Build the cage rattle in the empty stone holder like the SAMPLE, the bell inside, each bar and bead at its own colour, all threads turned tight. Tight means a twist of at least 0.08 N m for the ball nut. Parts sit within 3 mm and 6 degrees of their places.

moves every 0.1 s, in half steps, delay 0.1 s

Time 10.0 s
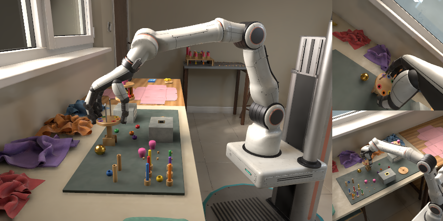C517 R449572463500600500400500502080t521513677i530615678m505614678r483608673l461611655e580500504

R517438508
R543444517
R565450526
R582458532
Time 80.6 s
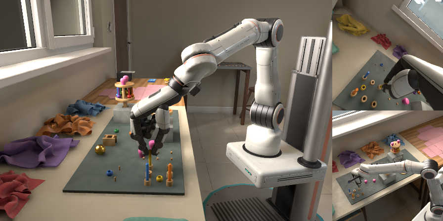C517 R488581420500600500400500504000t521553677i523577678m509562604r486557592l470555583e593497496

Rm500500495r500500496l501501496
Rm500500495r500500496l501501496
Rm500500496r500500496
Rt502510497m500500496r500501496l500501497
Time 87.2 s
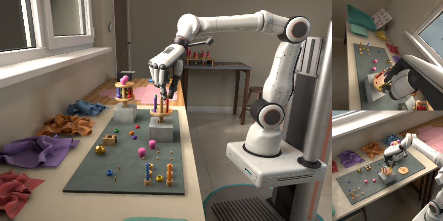C517 R502556488498600499427498432001t521550676i523580678m509564590r486560580l469559572e627494516

Rt500499500m500498509r500498508l500498504
Rm500499505l501498507
Rm500497507l501499505
Rm500498506r500500503l501500504
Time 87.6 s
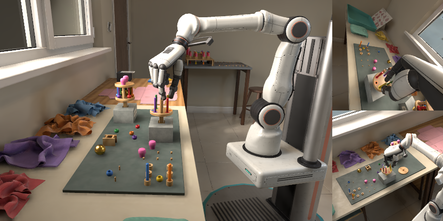C517 R502556488498600499427498432004t521548676i522585678m509562598r486557588l469556579e627494516

Rr500500503l500500502
Rt500499500m500501503r499500503l500500502
Rr499500503l500500502
Rr500500503l501500502
hold
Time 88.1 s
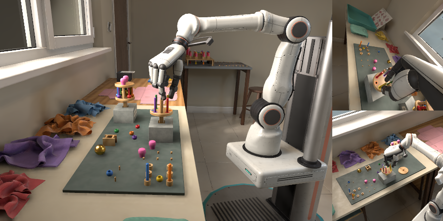C517 R502556488498600499427498432004t521548676i522585678m509561605r486557592l469556583e627494516

Rl501499501
hold
R502492499
R502470499
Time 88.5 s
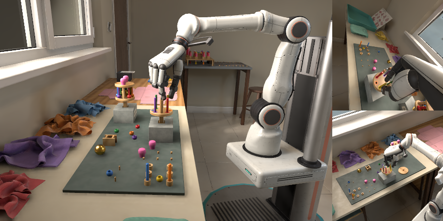C517 R502556488498600499427498432005t521547676i522585678m509561605r486557594l470555584e627494516

R499446498500502500500
R491430494500506500500
R475434481500512500500t500496500i499504499
R447466461499520498500t500490500i499510499
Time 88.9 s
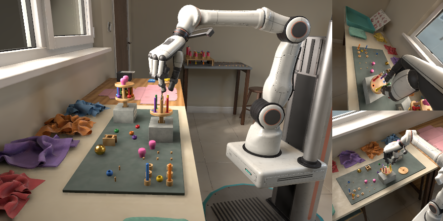C517 R501546487497600499425497433005t521547676i522585678m509561605r486557594l470555585e627494516

R426502443501526497500t500486500i499515500m499500501
R417526437502528499500t500489500
R421536440501528502500
R424542440499530503500
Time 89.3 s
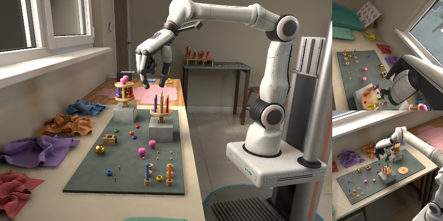C517 R487544476499600500415499447025t521534676i522599678m509561606r486557594l470555585e614493516

R425546442499528503500
R425550442499528503500
R425554442499528503500
R427556445499528503500
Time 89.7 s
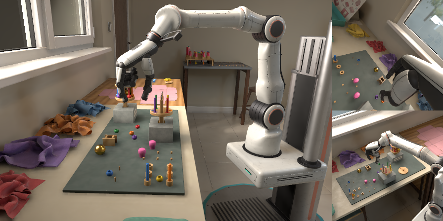C517 R471553463500600501406500467028t521532676i522601678m509561606r486557594l470555585e599494511

R428558447499528503500
R430560446499530503500
R434562448499528503500
R441564455499526503500
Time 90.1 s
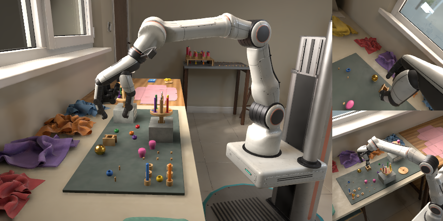C517 R455565451500600501401501487028t521532676i522601678m509561606r486557594l470555585e582499502

R453560466499522503500
R475552481499514503500
R491538494
R500518500499502503500
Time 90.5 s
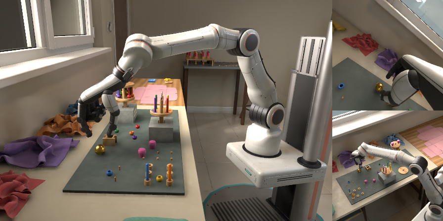C517 R446578443501600501400501503028t521532676i522601678m509561606r486557594l470555585e571506494

hold
hold
hold
hold
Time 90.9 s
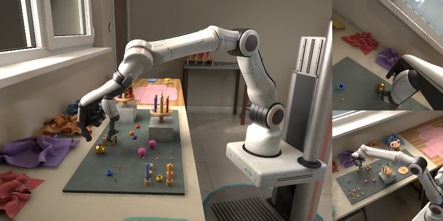C517 R445581443500600500400500504028t521532676i522601678m509561606r486557594l470555585e571506494

hold
R501498504
hold
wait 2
R503518501
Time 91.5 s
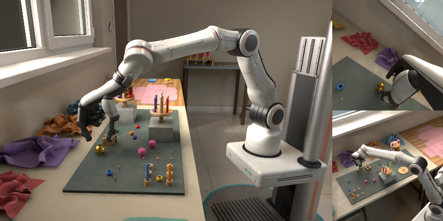C517 R445581443499600500400499504028t521532676i522601678m509561606r486557594l470555585e571506494

R503538501
R503548501
R501538502
R501522502
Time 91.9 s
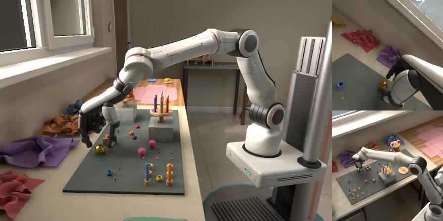C517 R445587443500600500400500504028t521532676i522601678m509561606r486557594l470555585e570507494

R501506502500500500500
hold
Rt501503500i500497500
Rt501505500i500495500
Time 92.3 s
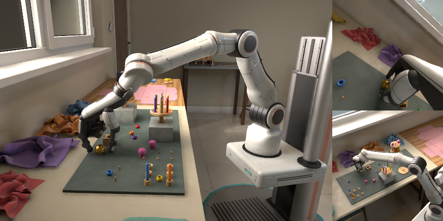C517 R445591443500600501400500504028t521532676i522601678m509561606r486557594l470555585e570507493

Rt500505500i500495500
Rt500504500i500495500
Rt500503500i500495500
Rt500503500i500495500
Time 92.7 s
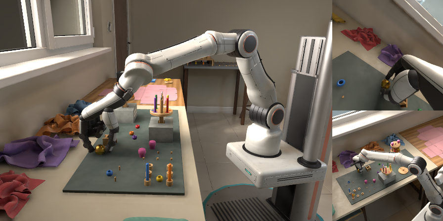C517 R445591443500600501400500504019t522538676i522595678m509561606r486557594l470555585e570507493

Rt500504500i500494500
Rt499500500i499498499
Rt500503499i500495498m500501499r500500499l500500499
Rt501507498i501492498m500500496r500500496l500500497
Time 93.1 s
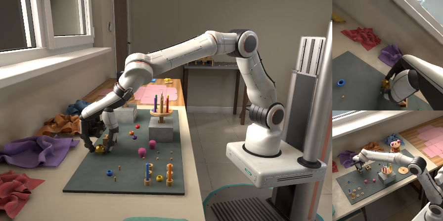C517 R445591443500600501400500504017t521538677i522592678m509561606r486557594l470555584e570507493

Rt501511498i501491498m500499495l501501496
Rm500500495r500500496l501501496
Ri501491498m500500495r500500496l501501496
Rm500500496r500500496l501501497
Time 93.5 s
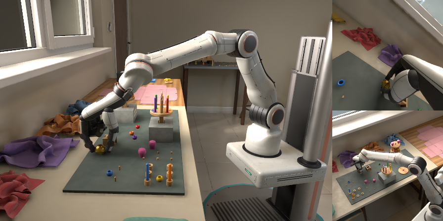C517 R445591443500600501400500504015t522540677i522591678m509562600r486557589l470556580e570507493

Rm500500496r500501496l500501497
R502494503m500500496r499501496l500501497
R506476506m500500496r499501496l500501497
R512456511500498500500m500500496r500501496l500501497
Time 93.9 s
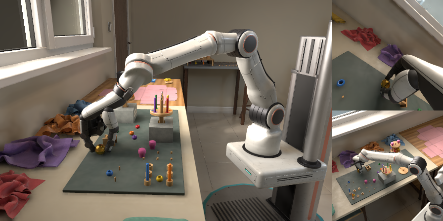C517 R446590443500600501400500504015t522540677i522591678m509562594r486558584l470558575e570507493

R529438522
R545430535500496500500m500501497r500502498l500501498
R558426543500496500500
R564428549499496498500
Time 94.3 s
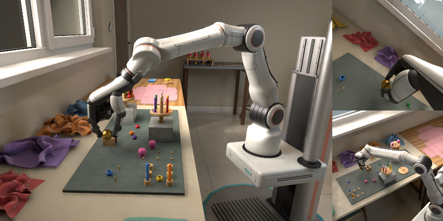C517 R453577448499600501400499501015t522540677i522591678m509563590r486560580l469559572e577502498

R565430550501496497500m500501499r499502499
R566430552501496497500
R567432549502496499500
R569434553502496499500
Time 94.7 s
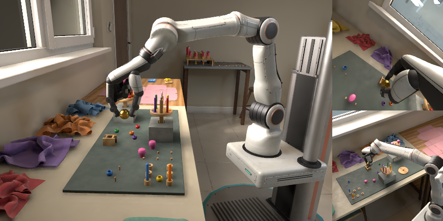C517 R466562459499600500400499499016t522540677i522591678m509564589r486561579l469559572e592495506

R570434554501494497500
R572436553
R573440555501496497500
R574444557501496497500
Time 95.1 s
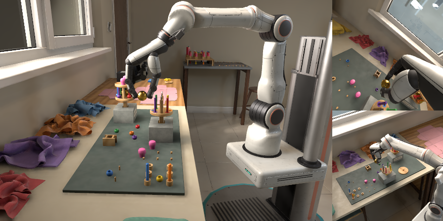C517 R481548470498600500400498496016t522540677i522591678m509564589r485561579l469559572e609493514

R570458554501496497500
R564476549502496496500
R543504532
R519526514
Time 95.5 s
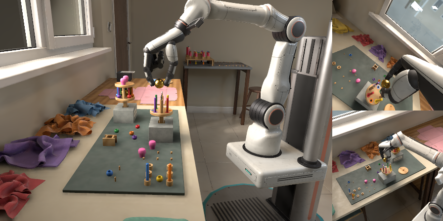C517 R495541481499600500400499493016t522540677i522591678m509564589r485561579l469559572e624494520

R503526505
hold
hold
hold
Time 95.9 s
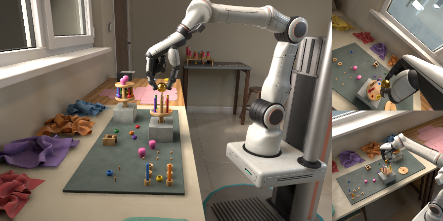C517 R496545482500600501400500493016t522540677i522591678m509564589r485561579l469559572e627494520

R501518502
R503540501
R503554501t499510497
R500552500
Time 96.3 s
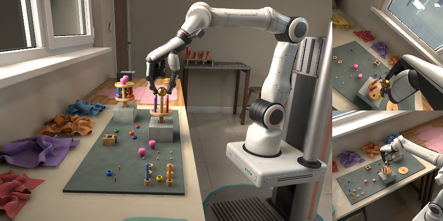C517 R496551482500600501400500493016t522540677i522591678m509564589r485561579l469559572e627494520

R500550500
R501544502
R501532502
R501520502
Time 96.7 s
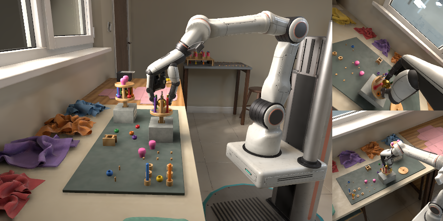C517 R496561482500600501400501492016t521540676i522591678m509564589r485561579l469559572e627494520

R501510502
hold
hold
Rt501507499i501492498
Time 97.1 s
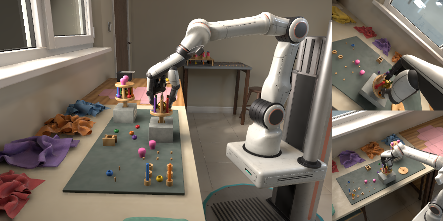C517 R496563482500600501400500493016t521540676i522591678m509564589r485561579l469559572e628494520

Rt500502500i500497500
Rt500499500i500501500
Ri500501500
Rt500499500i500502500
Rt500498500i500502500
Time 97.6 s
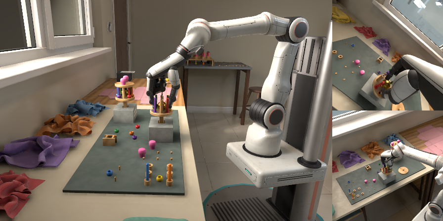C517 R496563482500600501400500493018t521539676i522593679m509564589r485561579l469559572e628494520

Rt500494500i500507500m500499503r500499502l500499502
Rr500500505
Rt501497500m500497510r500497508l501497507
Rm500498511r500499504l501499504
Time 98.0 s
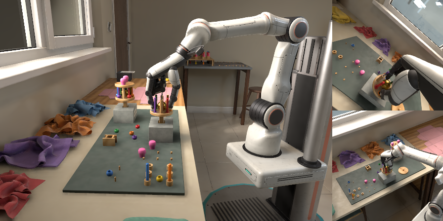C517 R496563482500600501400500493026t520534676i522599679m509563591r486561582l468559574e628494520

Rm500500509r500496506l501498507
Rm500502505r500498507l501499506
Ri500500499m500501503r500498505l501499505
Rm500500503r500500503
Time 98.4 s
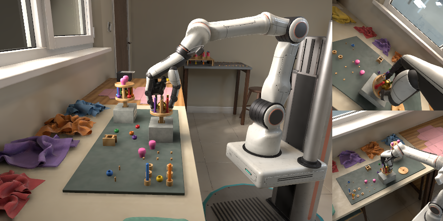C517 R496563482500600501400500493027t521533676i522600679m509561603r486557591l469556582e628494520

hold
Rr500501501
hold
R500498500
hold
R500500500
hold
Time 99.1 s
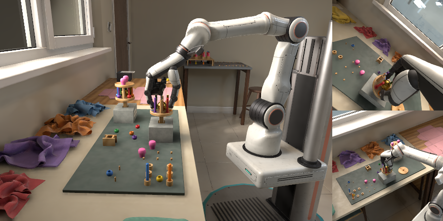C517 R496563482500600501400500493027t521533676i522600678m509561605r486557594l470555584e628494520

hold
hold
R500476500
R500452500
R501432502
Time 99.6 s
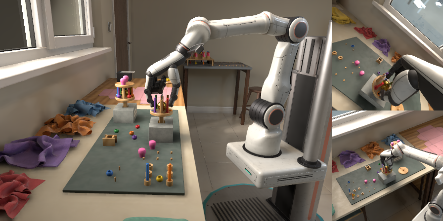C517 R496560482500600501400500493027t521533676i522600678m509561605r486557594l470555584e627494520

R501426497t500502500i499499500
R498436468t500508500i499493500
R493458435500502500500t500511500i500489500
R489484411500504500500t500511500i501489500
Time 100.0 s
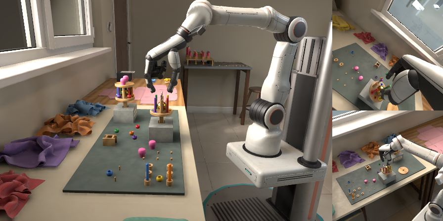C517 R496546477500600501400500493019t521538676i521596678m509561605r486557594l470555584e626494520

R489504401t500500499i500499500
R489518397500502500500t500503499i500496499m500500498r500500498l500500499
R489522397500504500500t500502500i500496500m499500500r500499500l500500501
R488524400497504499500t500501501i500497501r500500501
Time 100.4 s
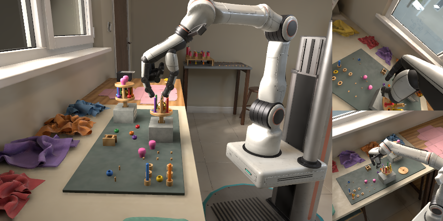C517 R494547456500600502400500496009t521544676i522588677m509562605r486557593l469555584e615493517

R488526402497504499500t500502501i500498501r500500501
R489528404t500501500i500498499l501500500
R489532401498502501500t500506499i501493498m500501498r500501497l501500498
R491532403498504501500t500501500i500499500m500501500r500501500l501500500
